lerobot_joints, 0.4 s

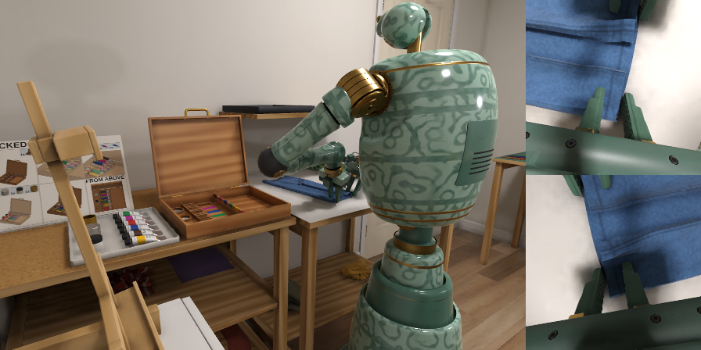R joints 65 45 -98 126 -155 69 -27, 340 -91 18, 15 35 -93, 98 9 19, 24. L joints 51 31 -86 123 61 -89 30, 327 23 18, 20 -32 -93, -98 -8 -18, 24. Torso joints 332. Base. Camera -511 951 397, 80 -56 -23, -57 -82 0
{"right_j1.pos": 65.0, "right_j2.pos": 44.8, "right_j3.pos": -98.2, "right_j4.pos": 125.7, "right_j5.pos": -154.5, "right_j6.pos": 69.2, "right_j7.pos": -27.1, "right_grip.pos": 22, "left_j1.pos": 51.1, "left_j2.pos": 31.1, "left_j3.pos": -85.9, "left_j4.pos": 123.4, "left_j5.pos": 61.1, "left_j6.pos": -89.4, "left_j7.pos": 29.7, "left_grip.pos": 21, "t1.pos": 332.4, "forward.pos": 0.0, "left.pos": 0.0, "turn_left.pos": 0.0}

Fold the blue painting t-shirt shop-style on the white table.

{"right_j1.pos": 65.0, "right_j2.pos": 44.7, "right_j3.pos": -97.7, "right_j4.pos": 124.5, "right_j5.pos": -153.6, "right_j6.pos": 68.2, "right_j7.pos": -27.6, "right_grip.pos": 19, "left_j1.pos": 51.3, "left_j2.pos": 31.2, "left_j3.pos": -85.5, "left_j4.pos": 122.3, "left_j5.pos": 60.7, "left_j6.pos": -88.2, "left_j7.pos": 28.4, "left_grip.pos": 17, "t1.pos": 332.3, "forward.pos": 0.0, "left.pos": 0.1, "turn_left.pos": 0.0}
